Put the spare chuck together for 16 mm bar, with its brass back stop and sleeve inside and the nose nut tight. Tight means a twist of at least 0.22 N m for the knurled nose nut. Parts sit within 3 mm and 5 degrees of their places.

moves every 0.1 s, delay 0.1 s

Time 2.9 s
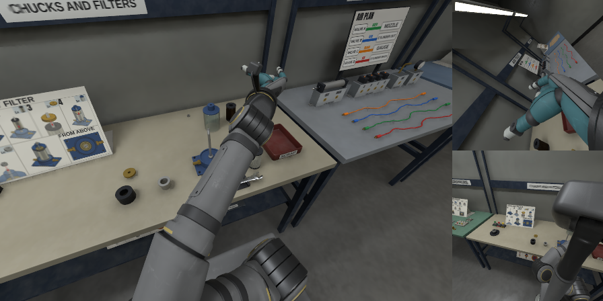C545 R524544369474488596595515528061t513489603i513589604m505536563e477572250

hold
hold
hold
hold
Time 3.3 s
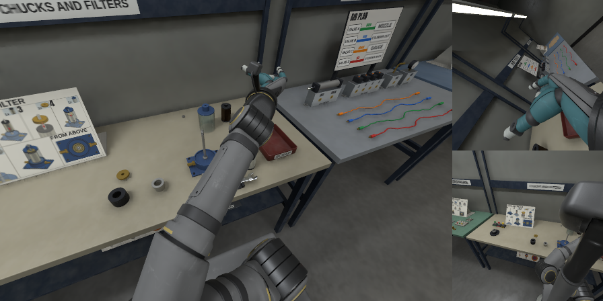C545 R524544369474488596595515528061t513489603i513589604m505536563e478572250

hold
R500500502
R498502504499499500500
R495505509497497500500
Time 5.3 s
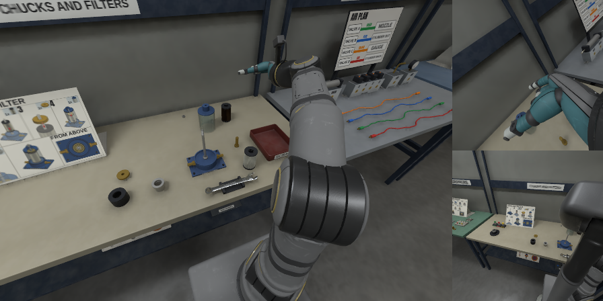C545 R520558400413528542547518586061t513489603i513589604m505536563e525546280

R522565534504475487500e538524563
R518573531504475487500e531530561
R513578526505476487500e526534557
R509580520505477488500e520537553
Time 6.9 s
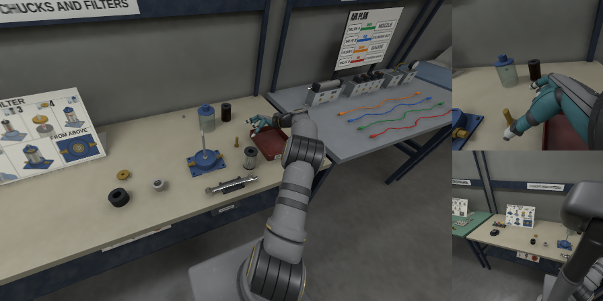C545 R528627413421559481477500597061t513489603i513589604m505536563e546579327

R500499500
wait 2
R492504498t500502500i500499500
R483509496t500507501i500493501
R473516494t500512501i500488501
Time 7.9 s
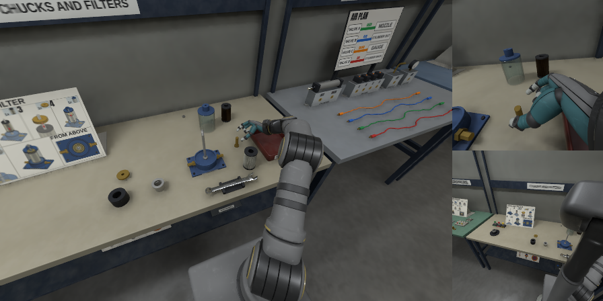C545 R518634411421559482478499597034t513507605i513570605m505536563e544576326

R493513498t500505500i500496500m500500499
R496508499t501516498i501486498m501500498
Rt499500500i500497500m501500500
Rt500502500
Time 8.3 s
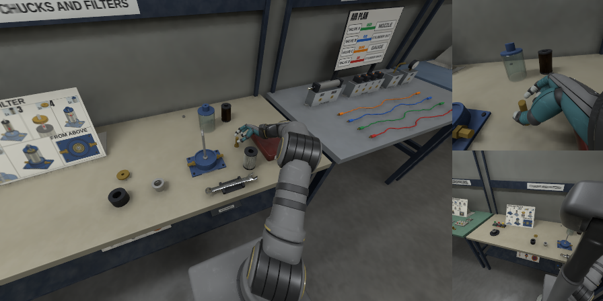C545 R516638410421558482478500597015t513520604i514558605m505536562e543576327

Ri499504501
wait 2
Rt500505500i500495500
hold
Rt500505500i500494500
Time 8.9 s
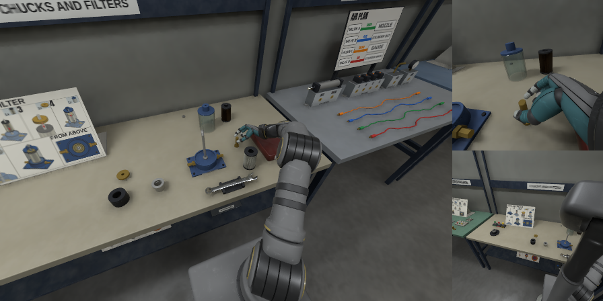C545 R515638410421559482478500597016t513519604i513559606m506536563e543577327

Rt500504500i500494500
Rt500504500i500494500
Rt500504500i501494500
Rt500504500i501494500
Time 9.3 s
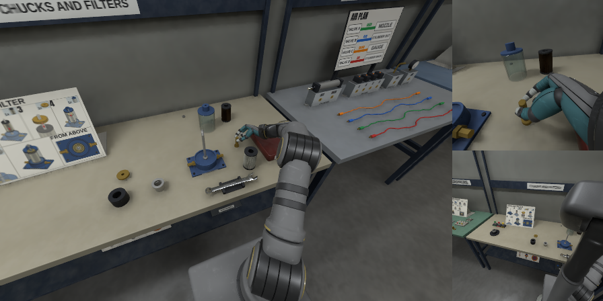C545 R515638410421559482478500597007t513525604i513552606m506536563e543577327

Rt500499500i501494500
Rt500503499i501496498m499500499
Rt500508497i501493496m500500498
R500495500t501511497m500500497
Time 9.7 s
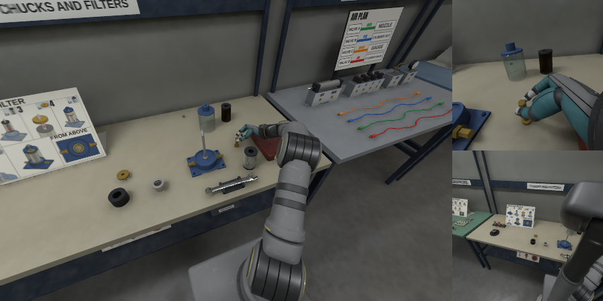C545 R515638410421559482478500597005t513525605i514548606m506536563e543577327

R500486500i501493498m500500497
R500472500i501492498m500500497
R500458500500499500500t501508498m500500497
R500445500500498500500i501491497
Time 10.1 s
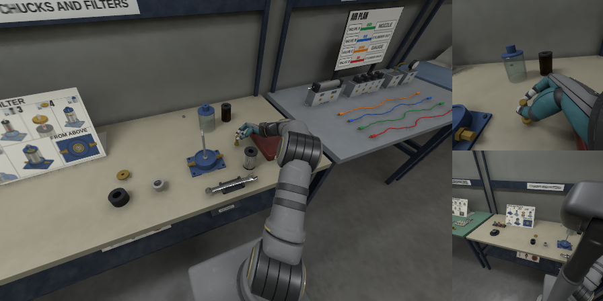C545 R515635410421559482478500597003t513527604i514549606m505536559e542575326

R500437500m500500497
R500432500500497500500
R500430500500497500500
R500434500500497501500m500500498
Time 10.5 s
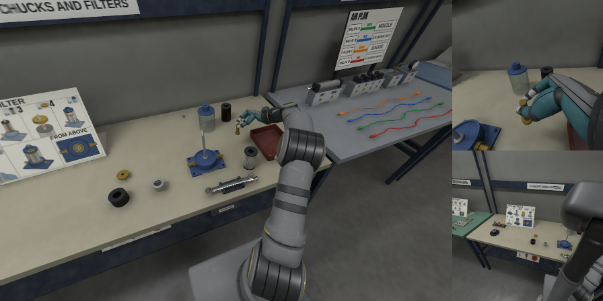C545 R516616410421559481476500597003t513527604i513548605m506536556e541569322

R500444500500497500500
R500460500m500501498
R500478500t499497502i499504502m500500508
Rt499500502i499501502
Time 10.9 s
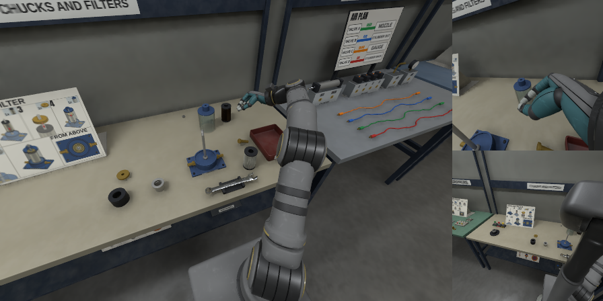C545 R516597410422559478473500596000t513532603i514542604m506537554e540568321

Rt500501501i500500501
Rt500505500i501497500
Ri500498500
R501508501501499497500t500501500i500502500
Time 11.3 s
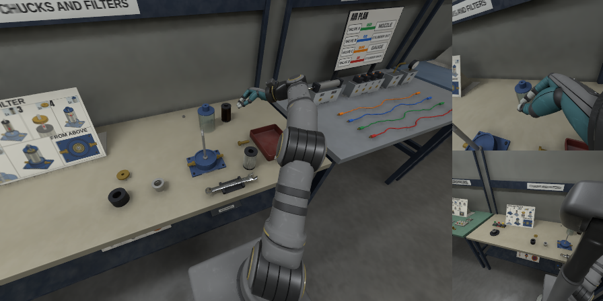C545 R516594410422559478472500596000t513533605i514544605m506536562e540568321

R503520503503498493500t500491501i499510501
R505535505504497488500t500484500i499516500
R506546506506497484500t500484499i498521500
R507552506507496481500t500489499i499515499
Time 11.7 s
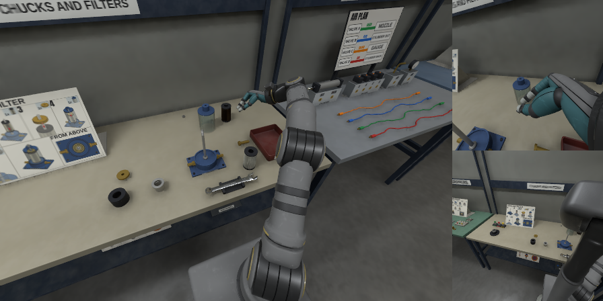C545 R517600411426564478471499596004t513527605i513550607m506536562e540569322

R508556507507496480500i500507499
R508557507507495480500
R508557507507495480500
R507551506507496482500
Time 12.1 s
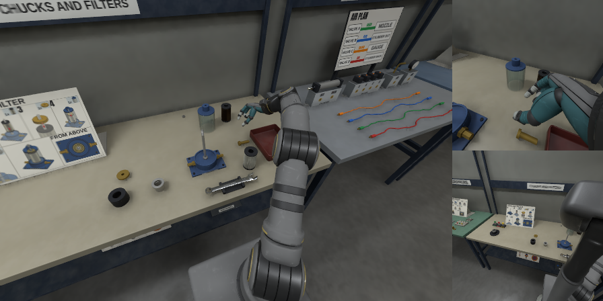C545 R519618413443579480466499594021t513516604i513563606m506536562e538571324

R506543505506497484500
R504529503504498489500
hold
hold
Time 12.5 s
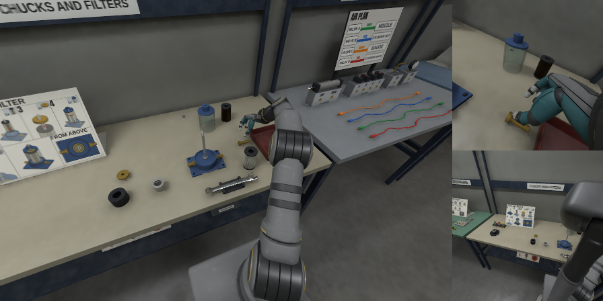C545 R522633415459590483462500593022t513516604i513563606m506536562e537573326

hold
hold
R501507498t500502500i500498500
R501515496500501500500t500503500i500496500
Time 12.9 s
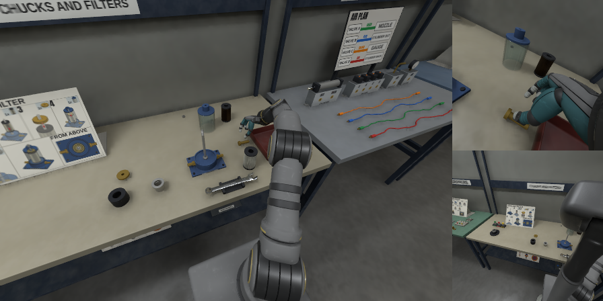C545 R522635415461591484462500592022t513516604i513563606m506536562e536573326

R502522495t500508499i500492499m500500498
R502524496t500502500i500498500m499500500
R502523497500501500500i500501500m500500501
R501520499
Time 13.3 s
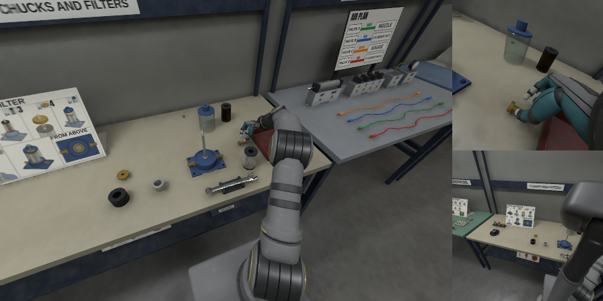C545 R523642414461591484463500593014t513521604i513558605m505536561e537573326

R500516500t500498500
R500512500t500499500
R500508500
hold
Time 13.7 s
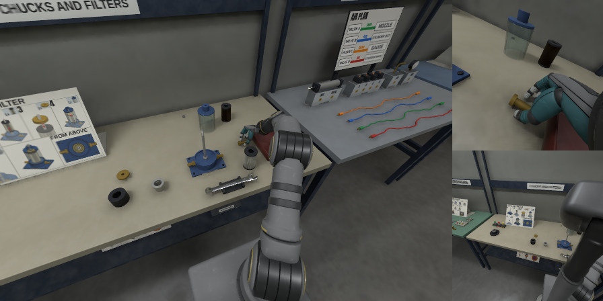C545 R523647414461591484463500593017t513519604i513560605m506536563e538575327

R500501500
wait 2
Rt500505500i500495500
hold
Ri500495500
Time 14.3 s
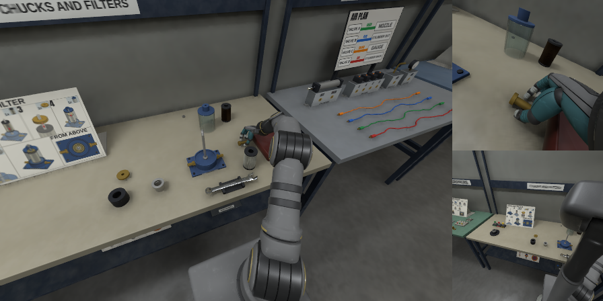C545 R523647414461591484463500593014t513521604i513558606m506536563e538575327

Rt500504500i500495500
Rt500503500i500495500
Rt500503500i500494500
Rt500504500i501494500
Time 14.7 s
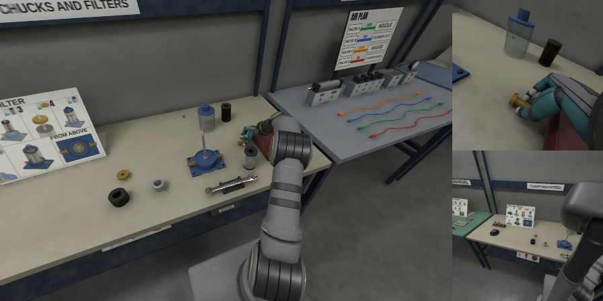C545 R523647414461591484463500593006t513525604i513552606m506536563e538575327

Rt500504500i501494500
Rt500501500i500497499
Rt500506498i501492497m500500498
Rt501511496i502488495m500500497
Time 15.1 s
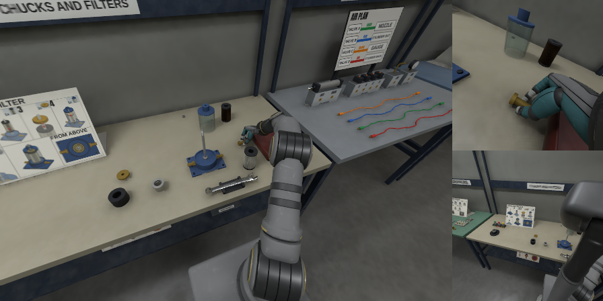C545 R523647414461591484463500593004t513526605i513549606m506536563e538575327

Rt501514495i502487494
R500495500t501515495i502487495m500500497
R500487500m500500497
R499476499t502514496
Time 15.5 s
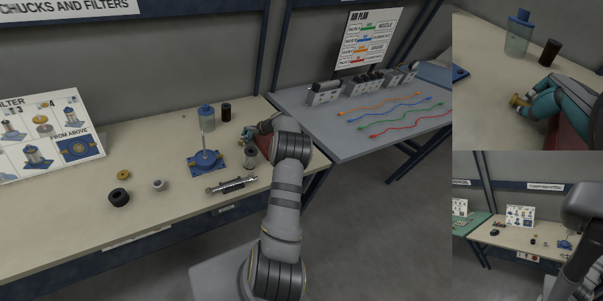C545 R523647413461591484463500593002t512527604i513548605m506537559e538575327

R498467499t502513496m500500497
R494457495499500503500
R489447490497500508500
R483440485495500513500m500500498
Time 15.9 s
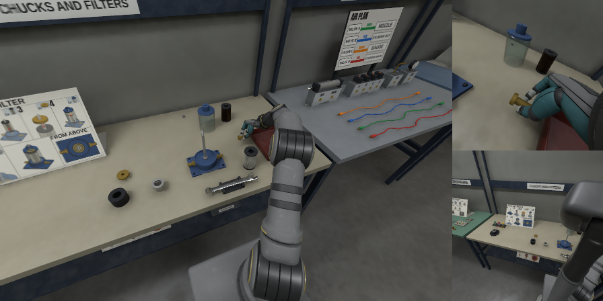C545 R522636413459590484463500593002t513528604i513548605m506537556e537572325

R479437481493500515500
R477436480493500517500
R476436479492499517500m500501498
R476436479493499517500
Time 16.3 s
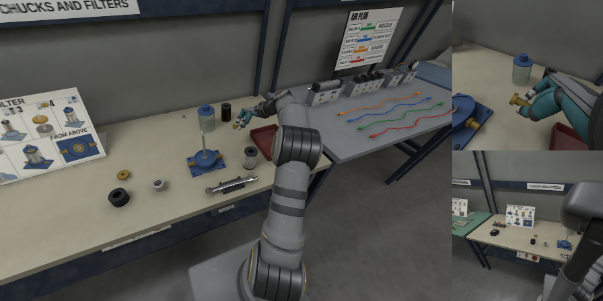C545 R515616407445581479464500593002t513528604i513548605m506537554e536565319

R475436479493499517500
R477442481493500516500
R481450484494500514500
R486464488495500510500
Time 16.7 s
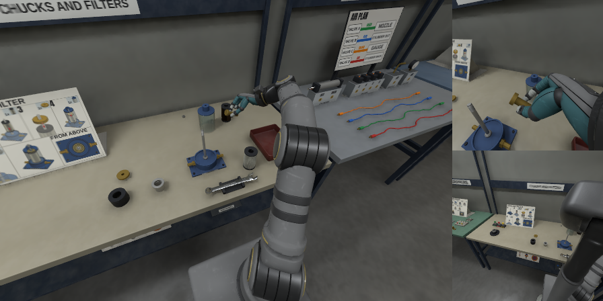C545 R506595400431567473463500593003t513528604i513548605m506538553e535560313

hold
hold
hold
R500499500
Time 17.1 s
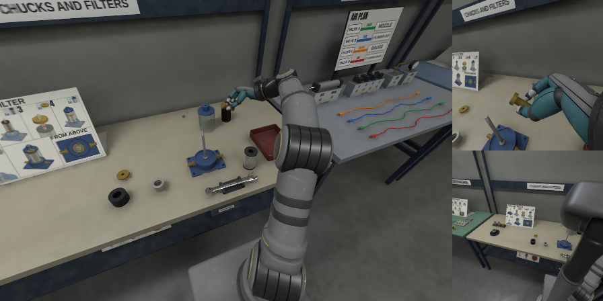C545 R503588398427562471463500593003t513528604i513548605m506538553e535558311

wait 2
B500503500
B500509500
B501516500
B501522500
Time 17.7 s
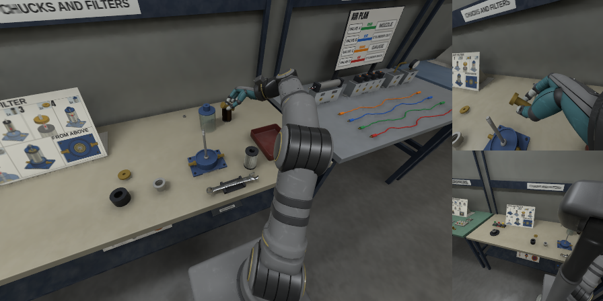C545 R503588398427562471463500593003t513528604i513548605m506538553e535558311

B502528500
B502534499
B502541499
B502546499
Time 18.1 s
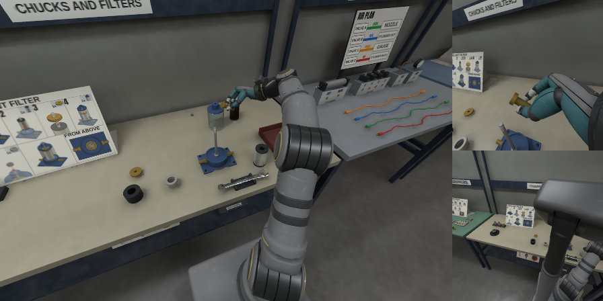C545 R503588398427562471463500593003t513528604i513548605m506538553e536558311

B503551500
B503556500
B503561499
Rt503513496 B503564499
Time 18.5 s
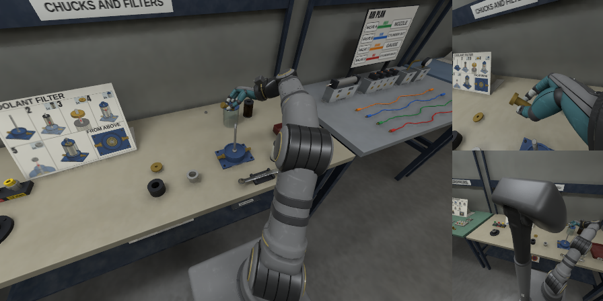C545 R503588398427562471463500593003t513528604i513548605m506538553e537558312

B504568499
B504571499
B504573499
B503574500
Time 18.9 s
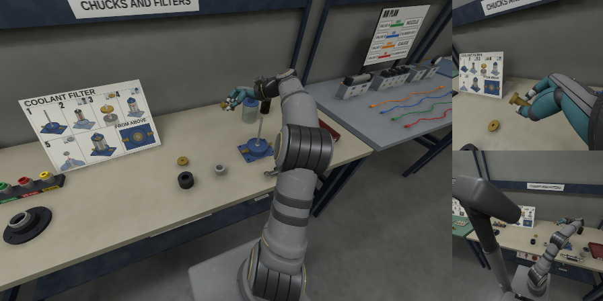C545 R503588398427562471463500593003t513528604i513548605m506538553e538558312

B504576499
B504577499
B504577499
B504576499
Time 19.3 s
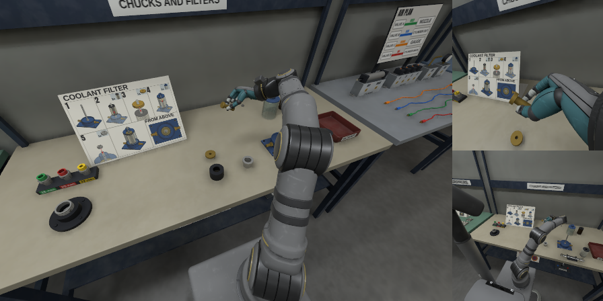C545 R503588398427562471463500593003t513527604i513548605m506538553e535558311

B504575499
B504574499
B504571500
B503568500
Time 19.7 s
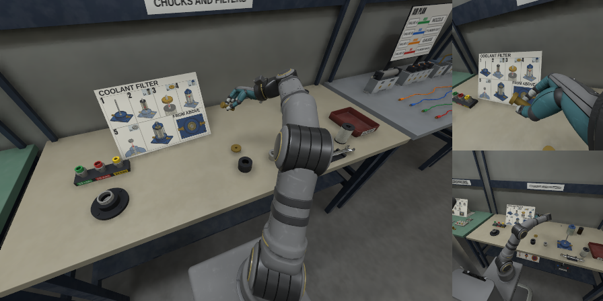C545 R503588398427562471463500593003t514527604i513548605m506538553e538558312

B503565499
B503562499
B503557499
B503552500
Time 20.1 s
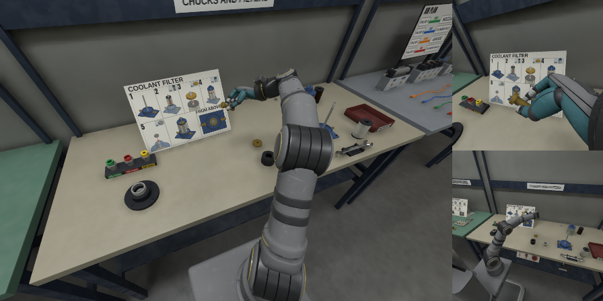C545 R503588398427562471463500593003t514527604i513548605m506538553e538558312

B503547500
B502542499
B502536499
B501530500
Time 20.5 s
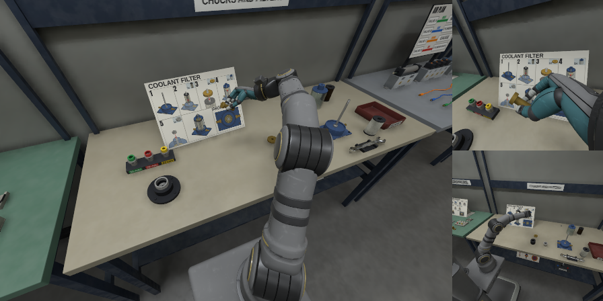C545 R503588398427562471463500593003t514527604i513548605m506538553e537558312

B501523500
B501517500
B501511500
hold
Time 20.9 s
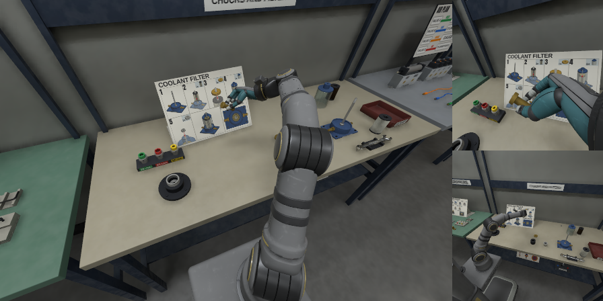C545 R503588398427562471463500593003t514527604i513548605m506538553e535558311

hold
hold
hold
hold
